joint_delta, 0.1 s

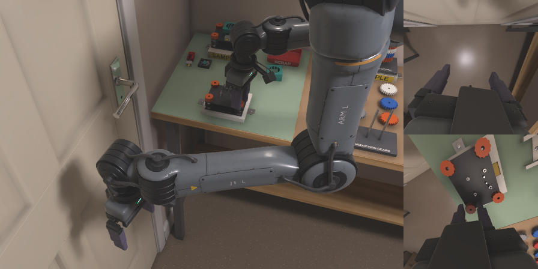R joints -14 8 -27 104 -8 -88 40, 300 -101 64, 0 0 -100, -7 -100 0, 31. L joints -10 -6 31 101 -27 -90 -4, 330 380 71, 0 0 -100, 0 -100 0, 94. Torso joints 786. Base. Camera -23 729 852, 33 -61 -72, -88 -47 0

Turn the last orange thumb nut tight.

R503493529495367500313500
